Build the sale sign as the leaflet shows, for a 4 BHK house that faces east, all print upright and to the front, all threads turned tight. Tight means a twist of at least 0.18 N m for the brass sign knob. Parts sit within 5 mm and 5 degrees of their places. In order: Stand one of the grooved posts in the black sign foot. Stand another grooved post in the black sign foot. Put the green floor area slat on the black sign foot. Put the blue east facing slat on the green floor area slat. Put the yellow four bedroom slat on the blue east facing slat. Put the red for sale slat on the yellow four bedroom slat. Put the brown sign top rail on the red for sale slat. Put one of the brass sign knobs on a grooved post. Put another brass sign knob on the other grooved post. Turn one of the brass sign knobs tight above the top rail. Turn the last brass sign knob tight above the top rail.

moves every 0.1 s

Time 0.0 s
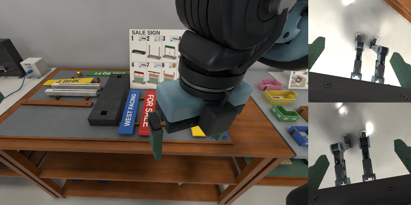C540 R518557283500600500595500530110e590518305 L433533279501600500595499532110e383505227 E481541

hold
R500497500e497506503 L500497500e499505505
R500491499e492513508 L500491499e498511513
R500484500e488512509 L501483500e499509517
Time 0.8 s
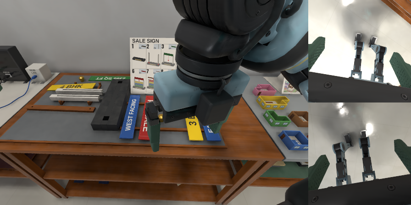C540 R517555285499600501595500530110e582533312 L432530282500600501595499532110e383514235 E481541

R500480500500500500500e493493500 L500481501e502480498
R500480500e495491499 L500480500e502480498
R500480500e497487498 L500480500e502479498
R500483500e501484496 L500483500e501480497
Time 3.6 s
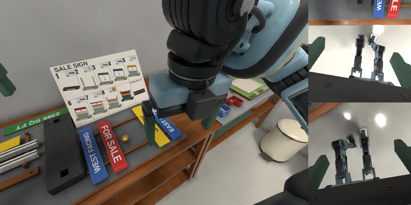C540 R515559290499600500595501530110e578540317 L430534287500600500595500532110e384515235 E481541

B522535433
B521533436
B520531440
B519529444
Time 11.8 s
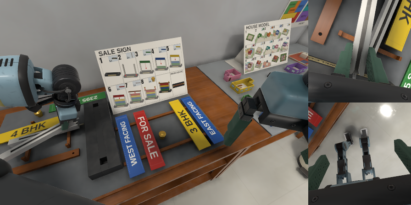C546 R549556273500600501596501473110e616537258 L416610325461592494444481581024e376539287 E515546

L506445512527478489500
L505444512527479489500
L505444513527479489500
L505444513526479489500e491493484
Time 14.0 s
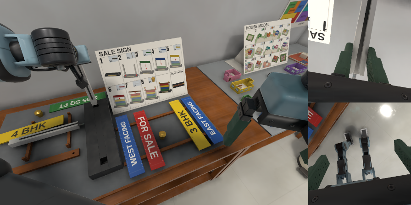C546 R549557273500600501596501472110e616537258 L430568364470559575407500463024e378533288 E515546

hold
L500502500501500500500
L500503500
L500503500
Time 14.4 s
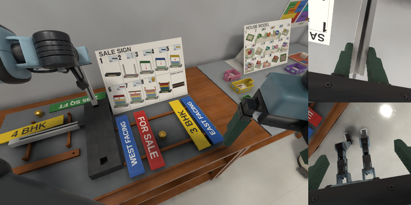C546 R549557273500600501596501472110e616537258 L430569364470558576407500463024e378533288 E515546

L500502500
L500503500
L500504499
L500507499
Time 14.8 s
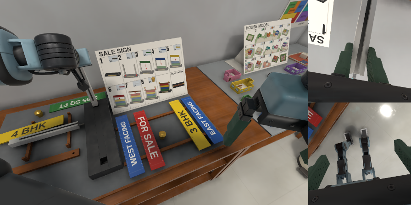C546 R549557273500600501596501472110e616537258 L430571364470558576407500463024e378534289 E515546

L500509500
L500508500
L500505500
hold
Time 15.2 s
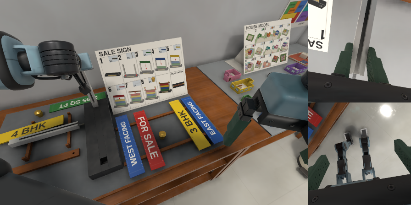C546 R549557273500600501596501472110e616537258 L430574364470558576407500463024e378535289 E515546

hold
hold
L500502499
L500505499
L500509500
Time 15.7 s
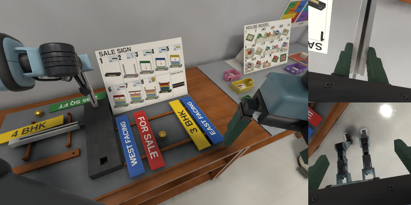C546 R549557273500600501596501472110e616537258 L430575364470558576407500463024e378536289 E515546

L500512500
L500514500
L500513499e502501502
L500508499
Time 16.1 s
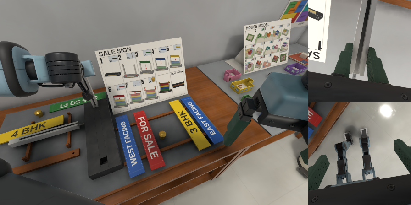C546 R549557273500600501596501472110e616537258 L430581364470558576407500463024e378537289 E515546

hold
L500502500
hold
L500502500
hold
L500502500500500500530
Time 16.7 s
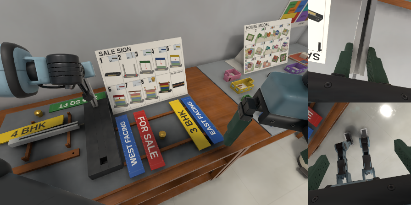C546 R549556273500600501596501472110e616537259 L430581364470557576407500463024e378537289 E515546

hold
hold
hold
L501499499
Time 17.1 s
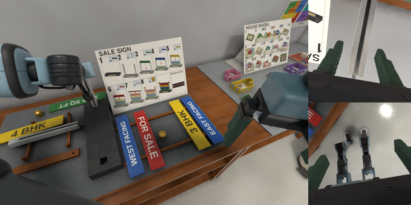C546 R549556273500600501596501472110e616537258 L430581364470557576407500463054e378537289 E515546

L502496494
L504491488
L505487480498501501500
L504487475496504502496
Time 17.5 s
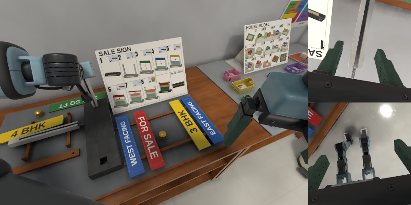C546 R549556273500600501596501472110e616537258 L432578359470558576407499464054e378536288 E515546

L496496478491509503500
L486509482486513506493
L476519483481518509500
L471524482477523510494
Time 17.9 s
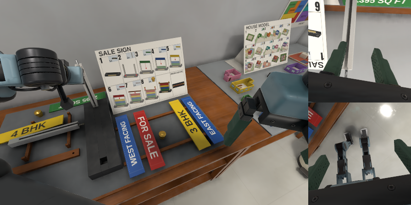C546 R549556273500600501596501472110e616537258 L427581350479570568402486484043e370537279 E515546

L468525481475524510500
L467525480474525511495
L467525480474525512500
L467525480475525511500
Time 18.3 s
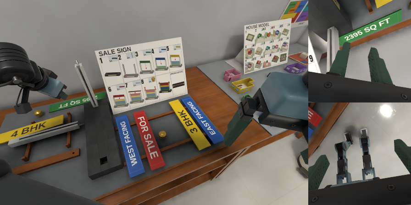C546 R549556273500600501596501472110e616537258 L413591341487589544408472528032e362542267 E515546

L469526480475525511500
L472528482474525512500
L479532486474525512500
L486535489475525511500e511496524
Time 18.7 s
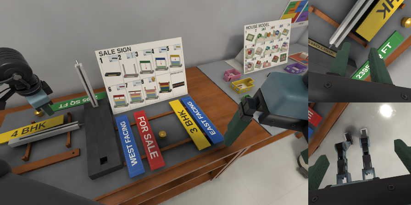C546 R549556273500600501596501472110e616537259 L401604334482597514431477569032e363543268 E515546

L492537492476524511500e517494531
L495534496478521510500
L498528497483516508500
L499520498488512505500
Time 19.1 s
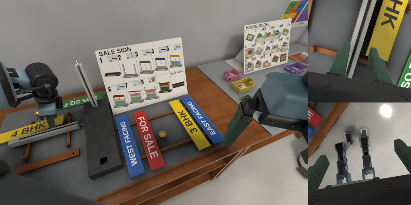C546 R549556273500600501596500472110e616537258 L398619331468594490458496591032e370542280 E515546

L499510498494507503500
L499503499
L500500500500500500500
hold
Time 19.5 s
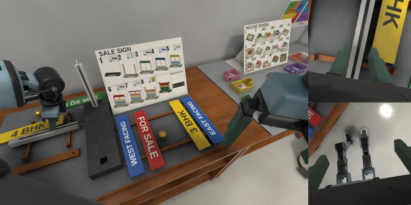C546 R549556273500600501596501473110e616537259 L398621331465593487464500593032e372542283 E515546

hold
hold
L500507500
L500514500500500500497
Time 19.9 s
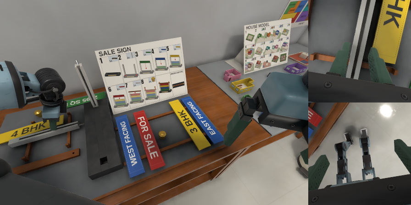C546 R549556273500600501596501472110e616537259 L398623331465593487464500593031e373542283 E515546

L500519500
L501520500501500500500
L500518500
L500514500
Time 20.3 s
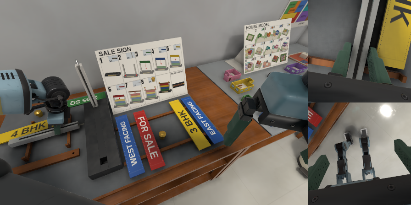C546 R549556273500600501596501472110e616537258 L398631331465593487464499593029e374545285 E515546

L500510500
L500507500
L500504500
hold
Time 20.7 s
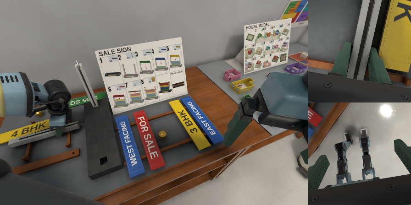C546 R549556273500600501596501472110e616537258 L398634331465593487464499593029e375546286 E515546

hold
hold
L500500500500500500471
hold
hold
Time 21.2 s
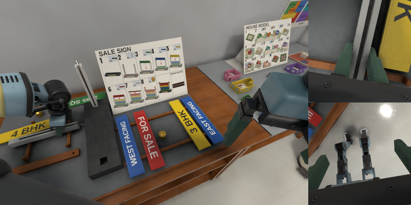C546 R549556273500600501596501472110e616537258 L398634331465593487464499593024e375546286 E515546

hold
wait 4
L500492500
L501484500
L503476499499502497500e494490493
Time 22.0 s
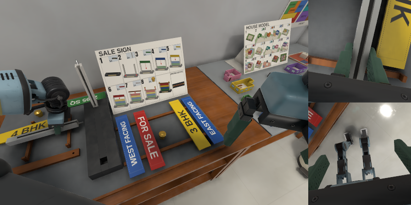C546 R549556273500600501596501472110e616537258 L399629331466593487464500593024e374545285 E515546

L505470498497505494500
L509463495494510488500
L514458493491514482500
L518450491489518477500
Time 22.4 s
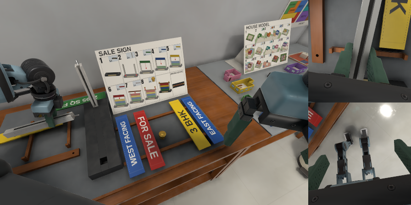C546 R549556273500600501596501472110e616537258 L403613329484597482482515597024e369541279 E515546

L521444489488520474500
L522441488487521473500
L522441487487521472500
L526446485487522472500e505491504
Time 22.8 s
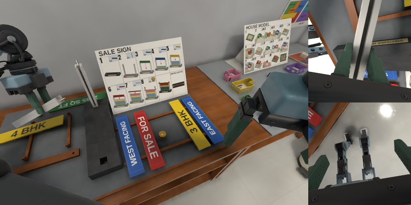C546 R549556273500600501596501472110e616537258 L413588323516592465522531592024e367539275 E515546

L531454481487522472500e507491508
L539466476487522473500e508494511
L544479472487521473500e508500512
L548488470488520474500e510502514
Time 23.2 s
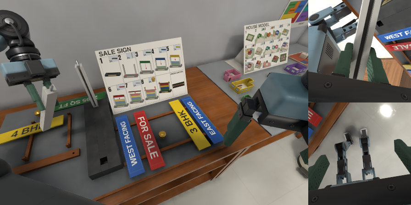C546 R549557273500600500596501472110e616537258 L430575312535573442563528573024e370537279 E515546

L548494470488519475500e511502516
L545496471489518477500
L541498474490516479500
L540501474490516479500
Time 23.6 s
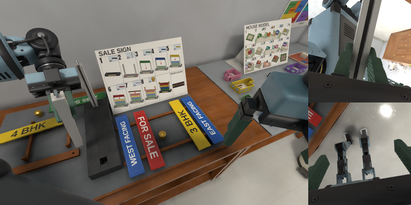C546 R549556273500600501596501473110e616537258 L448573300538550422586512550024e375538286 E515546

L538505475491515480500
L526511483493510486500e516508516
L512517492497505494500
L504515498499501498500
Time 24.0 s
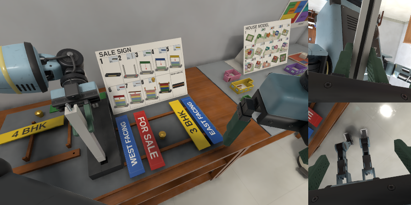C546 R549557273500600501596501472110e616538259 L458579294534538414593500537024e382543293 E515546

L501509499
hold
hold
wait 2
L500501500
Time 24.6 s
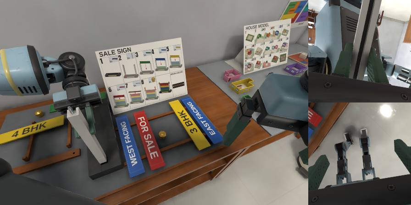C546 R549557273500600501596501472110e616538258 L458581294535538414593500537024e382544293 E515546

L500502501
L500503501
hold
L500502500
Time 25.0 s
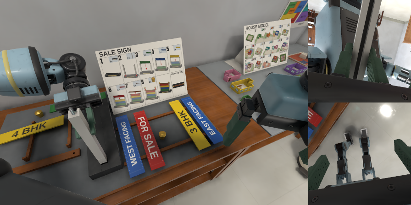C546 R549557273500600501596501472110e616538258 L458582295535537414593500537024e382544293 E515546

L500503500
L500504500
L500506500
L500509500
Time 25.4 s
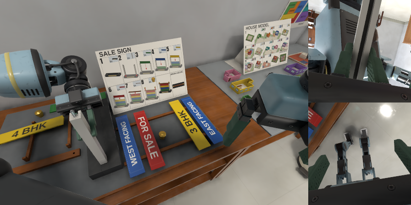C546 R549557273500600501596501472110e616538259 L458584295535538414593500537024e382545294 E515546

L500508500
L500505500
hold
hold
L500500500
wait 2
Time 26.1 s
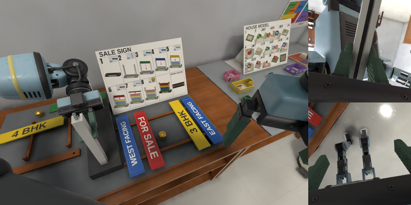C546 R549557273500600501596501472110e616538259 L458586295535538414593500537024e383546294 E515546

L500502500
L500505500
L500509500
L500512500
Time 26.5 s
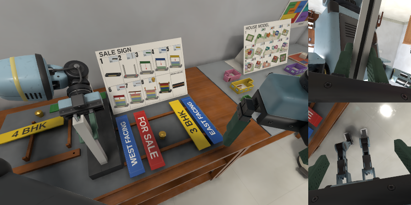C546 R549557273500600501596501472110e616538259 L458588295535538414593500537024e383547294 E515546

L500513500
L500512500
L500508500
L500504500
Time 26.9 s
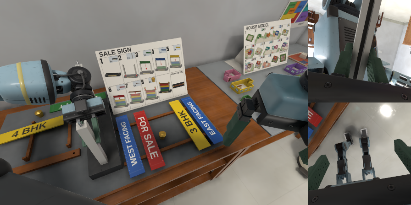C546 R549557273500600501596501472110e616538259 L458593295535537414593500537024e384549295 E515546

L500503500
hold
hold
L500503500501500500530
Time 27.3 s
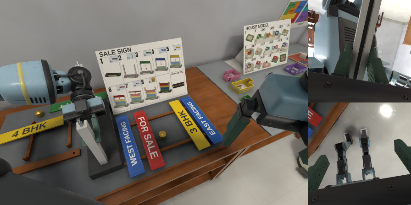C546 R549557273500600501596501472110e616538259 L458593295535537414593500537025e384549295 E515546

hold
L500501500500500500500
L500500500e500496501
hold
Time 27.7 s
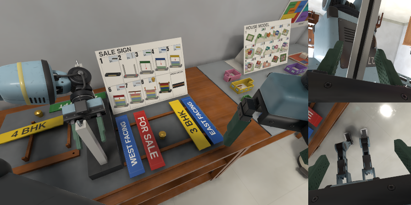C546 R549556273500600500596501472110e616537258 L458593294534538414593500537054e384547295 E515546

hold
L500496500
L500491501
L499480502
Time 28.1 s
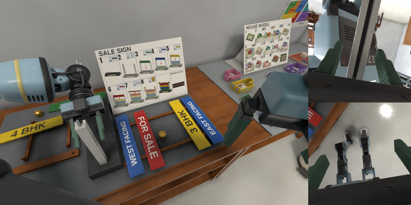C546 R549556273500600501596501472110e616537258 L458590294534538414593500537054e384546295 E515546

L499467503
L499459503
L499456503e497484497
L497459505500499501500e498482497
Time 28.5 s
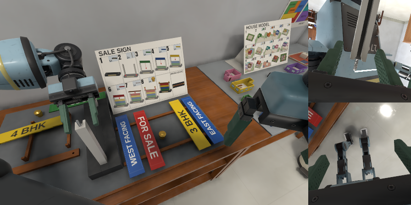C546 R549556273500600501596501472110e616537258 L457572296535538414593500537054e382541293 E515546

L495464508501498502500
L489479513502495505504
L482500520503490509500
L474517528505485512504
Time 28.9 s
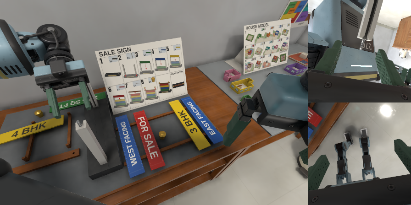C546 R549557273500600501596501472110e616538259 L451567303540545420588507548062e379538291 E515546

L467528535507482516500
L464534539508480518505
L463536540508479519500
L462536540508479519505e494500494
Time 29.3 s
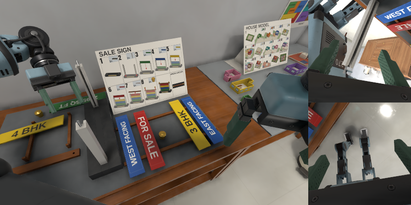C546 R549557273500600501596501472110e616538258 L436582320547565440565521573072e375539286 E515546

L461536541508479519500e497499496
L460535542509479519500e498501497
L460535541509479519500e500501500
L460536541509479519500e502502502
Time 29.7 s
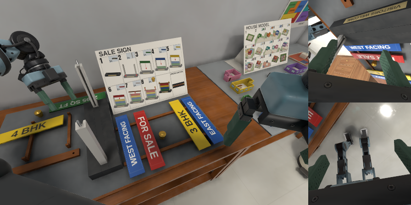C546 R549556273500600501596501472110e616537259 L418596337542583462532525591072e374539285 E515546

L459536541509479519500e505502507
L458535541509479519500
L459534541509480519500
L458534541509480519500
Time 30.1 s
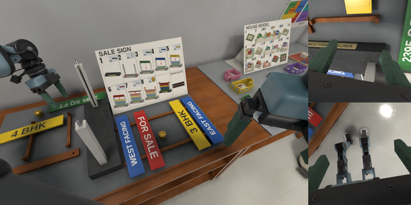C546 R549556273500600501596501472110e616537259 L400611355525595484496518598072e377541289 E515546

L458534541508479520500
L461531537508481518500
L468526532507484515500
L476519523506488511500
